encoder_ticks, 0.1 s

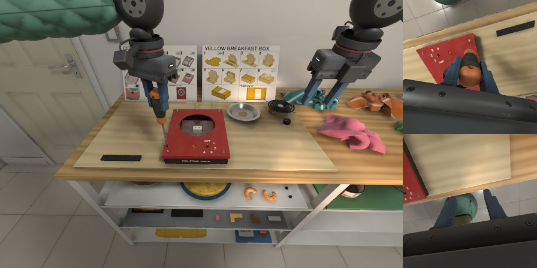R joints 128 69 -102 134 108 -94 65, 529 -300 264, 14 0 -99, 0 -100 0, 50. L joints 114 47 -89 131 115 -94 -123, 516 121 256, -1 1 -100, 47 88 0, 32. Torso joints 589. Base. Camera 145 0 476, 75 1 -66, 2 -100 0
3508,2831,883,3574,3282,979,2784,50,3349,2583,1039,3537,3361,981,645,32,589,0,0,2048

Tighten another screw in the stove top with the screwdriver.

3507,2831,882,3575,3280,980,2785,50,3371,2579,1028,3516,3377,978,707,23,590,0,0,2048
